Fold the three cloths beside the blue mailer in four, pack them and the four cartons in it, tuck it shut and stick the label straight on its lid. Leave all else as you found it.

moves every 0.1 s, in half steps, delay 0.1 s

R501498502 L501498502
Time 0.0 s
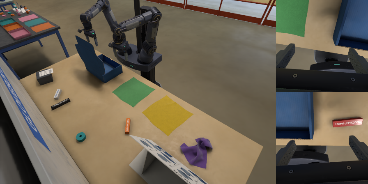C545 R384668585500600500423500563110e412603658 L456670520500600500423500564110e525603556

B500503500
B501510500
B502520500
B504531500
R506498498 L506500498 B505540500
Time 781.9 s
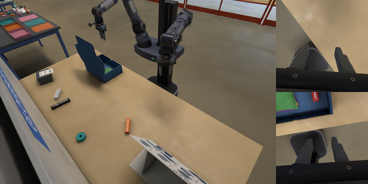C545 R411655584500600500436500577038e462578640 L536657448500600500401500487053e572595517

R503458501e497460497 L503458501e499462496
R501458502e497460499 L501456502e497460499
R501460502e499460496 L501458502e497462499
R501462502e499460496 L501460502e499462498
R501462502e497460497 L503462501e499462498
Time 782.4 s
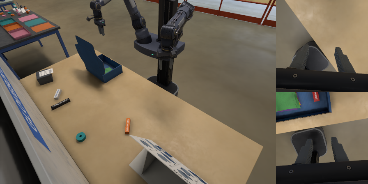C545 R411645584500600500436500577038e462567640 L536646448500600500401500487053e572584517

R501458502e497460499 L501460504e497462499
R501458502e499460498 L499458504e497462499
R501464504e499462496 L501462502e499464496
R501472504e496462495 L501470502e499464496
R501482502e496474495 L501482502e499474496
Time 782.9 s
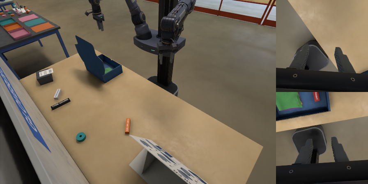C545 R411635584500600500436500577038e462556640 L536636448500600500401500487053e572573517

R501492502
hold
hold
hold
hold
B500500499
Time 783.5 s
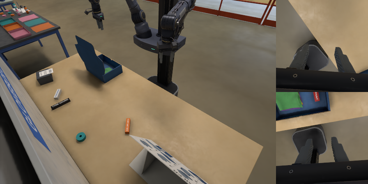C545 R411634584500600500436500577038e462555640 L536635448500600500401500487053e573572517

B502503495
B507507486
R502498499 B511512477
B515517468
B520521459
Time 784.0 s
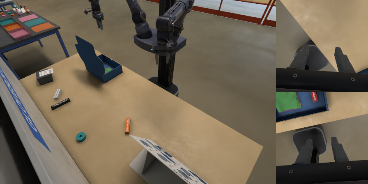C545 R410634585500600500440500580038e463555639 L527635443500600500400500492053e569572512

B524525451
B527529444
B530532438
B534534432
B536536428
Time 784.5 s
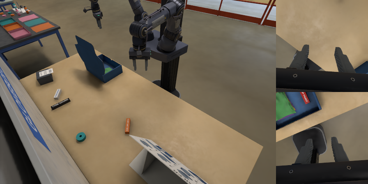C545 R407634592500600500458500591038e470555634 L493635429500600500401500513053e549572489

B538538422
B539539420
B540541419
B540540419
B541540418
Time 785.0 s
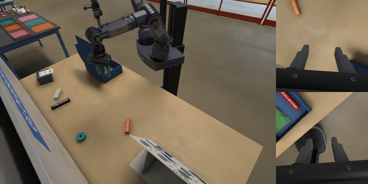C545 R406634604500600500489500599038e479555623 L434635422500600500410500545053e503572459

B539539421
B538539423
B536536428
B532533434
B530531438
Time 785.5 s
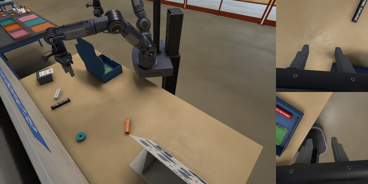C545 R407634615500600500518500598038e483555612 L383635432500600500427500568053e460572448

B526527447
B523524453
B518520461
B514516470
B509510480
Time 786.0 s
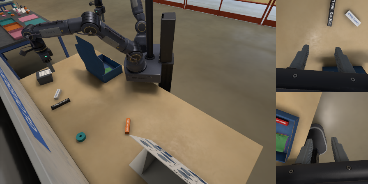C545 R409634620500600500533500595038e484555606 L357635443500600500438500578053e437572447

B506506488
hold
hold
hold
hold
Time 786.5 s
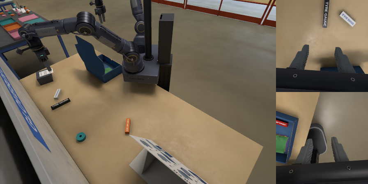C545 R410634621500600500535500594038e484555605 L352635446500600500440500580053e431572448

hold
L499508498
L495520497
L490540495
L485558492
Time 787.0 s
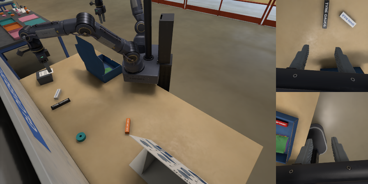C545 R409634621500600500535500594038e484555605 L351639446500600500440500580053e430573448

L482572489
L480582490500498500497
L479586492
L480584492
L485586492
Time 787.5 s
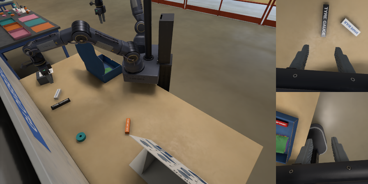C545 R409634621500600500535500594038e484555605 L345660443501600501440500580050e422581446

L487588494
L488588496
L488586496
L491586497
L493586498e475554494
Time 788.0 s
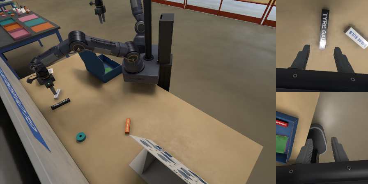C545 R409634621500600500535500594038e484555605 L341687441500600501440500580050e412596445

L496578499e479552492
L497566499
L498548501
L500528500
L503512501
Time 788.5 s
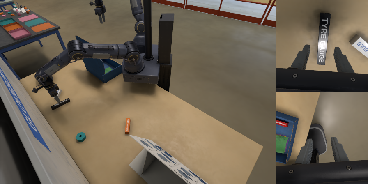C545 R409634621500600500535500594038e484555605 L339704441500600500440500580050e408607444

hold
hold
hold
L501510502498498501497
L501524502
L501536502
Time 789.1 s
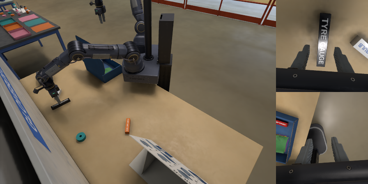C545 R409634621500600500535500594038e484555605 L339705441500600500439500579050e408607445

L502542499500500500491
L502538499
L502528499
L502514499
hold
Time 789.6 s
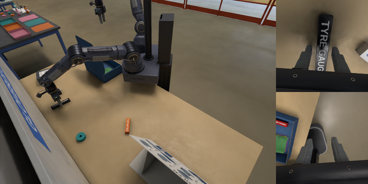C545 R409634621500600500535500594038e484555605 L339715441500600500439500579040e405614445

hold
L501498502500500500491
hold
L503498501
hold
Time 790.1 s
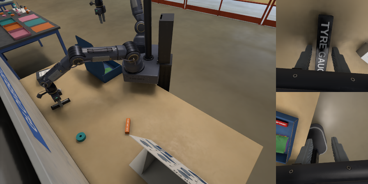C545 R409634621500600500535500594038e484555605 L339716442500600500439500579040e405615445

hold
hold
L502498499500500500491
hold
L503498501
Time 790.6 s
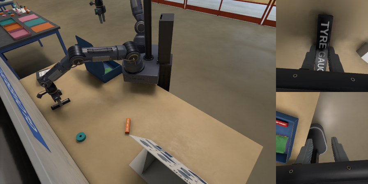C545 R409634621500600500535500594038e484555605 L339716441500600500439500579024e405615445

L503498501500500500490
hold
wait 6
L503496501
L503492501
L500484500
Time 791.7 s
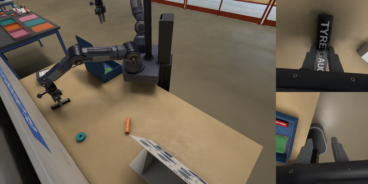C545 R409634621500600500535500594038e484555605 L339715442500600500439500579023e405614445

L502478499
L503472501
L503466503
L503458503
L505456503501502502500
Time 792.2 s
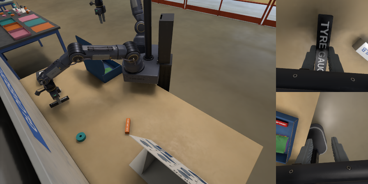C545 R409634621500600500535500594038e484555605 L339709442500600500439500579023e406610445

L505448503
L506440504500500500500
L509434508
L511430509
L514422512
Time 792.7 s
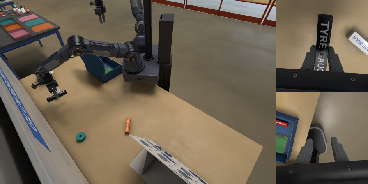C545 R409634621500600500535500594038e484555605 L341693443500600500439500580023e410600445

L518416517
L521412520e532450502
L526408523
L528412527
L530410532
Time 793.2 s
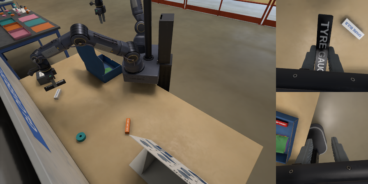C545 R409634621500600500535500594038e484555605 L346668449499600500439500580023e421582447

L531414532500498500500
L533420531
L533424536
L533424538
L535428541501498497500
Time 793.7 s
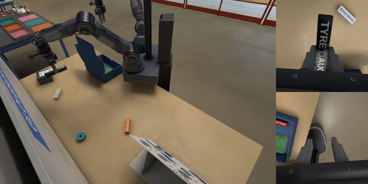C545 R409634621500600500535500594038e484555605 L354648457499600500439500579023e430572450

L538428544
L541428550500498500500
L545430555
L549434560500498500500
L549442560
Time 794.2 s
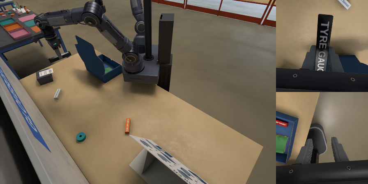C545 R409634621500600500535500594038e484555605 L365629471499600500437500578023e441563453

L550450562500498500500
L550456564500498500500
L551466565502498499500
L550474568502498499500
L547480573499498498500
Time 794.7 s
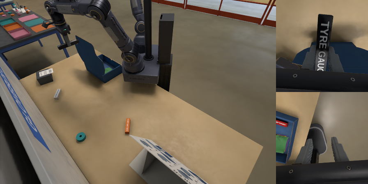C545 R409634621500600500535500594038e484555605 L380617490499600500436499576023e451557457

L547482579499498498500
L546484582502496499500
L544486582
L542490583500498500500e485500518
L541496586500498500500
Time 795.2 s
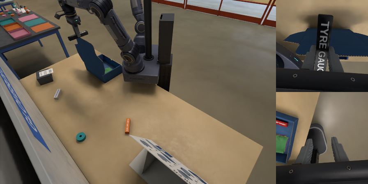C545 R410634621500600500535500594038e483555605 L390613510500600500434500575023e452556460

L539502588
L538510591502498499500
L536518591500496500500
L534526592500496500500
L528534579
